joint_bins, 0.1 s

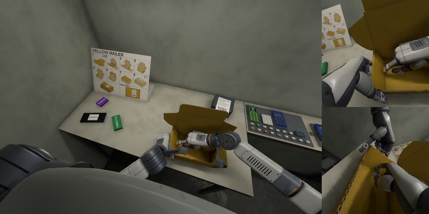R joints 31 41 -65 102 82 -44 -51, 399 -40 872, 1 21 -98, 4 98 21, 0, tips 33 78 95, 29 108 122, 5 40 64, -10 37 58, -22 37 55. L joints -15 13 -40 129 -26 -76 72, 356 46 915, 15 -34 -93, -92 -40 0, 72, tips 15 12 123, 15 -105 124, 6 -44 74, -10 -40 66, -21 -39 60. Torso joints 829. Head 18 52. Camera 121 23 1533, 58 19 -79, 31 -95 0

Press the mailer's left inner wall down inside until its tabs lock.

128 128 128 128 128 128 128 0 128 128 128 128 128 128 128 128 128 128 128 128 128 128 128 128 128 128 128 128 128 128 188 128 128 128 128 128 128 128 128 128 128 128 128 128 128 128 128 128 128
